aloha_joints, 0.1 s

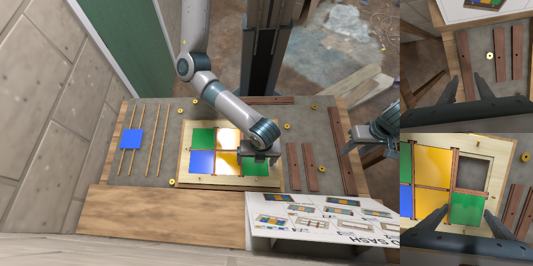R joints 38 12 -54 76 37 -92 45, 602 -75 62, 0 0 -100, 0 100 0, 110. L joints 54 43 -84 94 -118 73 53, 562 271 92, 0 0 -100, -1 -100 0, 49. Torso joints 923. Base. Camera 880 -162 881, -44 -15 -89, -8 99 -13
[0.945, 0.750, -1.467, 1.632, -2.061, 1.279, 0.922, 0.38, 0.668, 0.209, -0.939, 1.320, 0.639, -1.608, 0.794, 0.86, 0.923, 0.000, 0.000, 0.000]

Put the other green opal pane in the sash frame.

[0.945, 0.750, -1.467, 1.632, -2.061, 1.279, 0.922, 0.38, 0.669, 0.208, -0.938, 1.318, 0.640, -1.608, 0.793, 0.86, 0.923, 0.000, 0.000, 0.000]
